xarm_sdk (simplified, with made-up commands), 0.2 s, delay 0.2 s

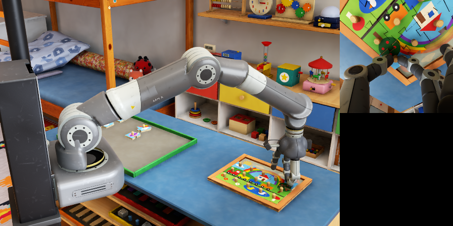R 766 -83 43, 0 -1 -100, 37 93 -1, 6, tips 0 -18 175, 30 95 176, 0 12 178, -30 94 176. Base. Camera -130 -1078 845, 37 84 -39, 91 -40 -2
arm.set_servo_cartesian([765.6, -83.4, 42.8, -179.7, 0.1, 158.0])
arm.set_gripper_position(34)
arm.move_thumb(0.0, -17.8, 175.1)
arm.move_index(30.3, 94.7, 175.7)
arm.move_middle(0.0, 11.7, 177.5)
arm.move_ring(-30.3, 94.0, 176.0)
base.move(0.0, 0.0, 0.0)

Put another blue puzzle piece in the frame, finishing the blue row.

arm.set_servo_cartesian([765.0, -83.6, 36.2, -179.7, 0.2, 158.0])
arm.set_gripper_position(4)
arm.move_thumb(0.0, -16.7, 174.5)
arm.move_index(30.3, 94.3, 175.9)
arm.move_middle(0.0, 10.2, 177.1)
arm.move_ring(-30.3, 94.1, 175.9)
